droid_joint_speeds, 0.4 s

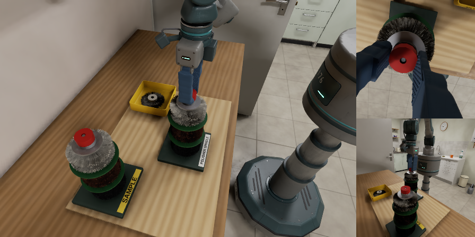R joints -20 44 88 0 48 -146, 612 210 1103, 0 -1 -100, -24 -97 1, 34. Torso joints 387. Camera 604 625 1443, 7 -67 -74, -99 -11 1

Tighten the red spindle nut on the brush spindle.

[-0.03, -0.03, 0.05, 0.01, -0.01, 1.30, 1.00, 0.000]
